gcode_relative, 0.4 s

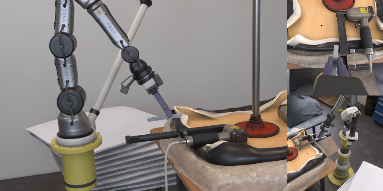R 267 179 110, 41 27 -87, 59 -81 3, 11. Camera 943 -994 529, -53 81 -25, 84 54 -6

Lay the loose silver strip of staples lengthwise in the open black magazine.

G91 G1 X-6.8 Y-11.8 Z-1.8 A0.2 B-0.8 C3.7 S7.2
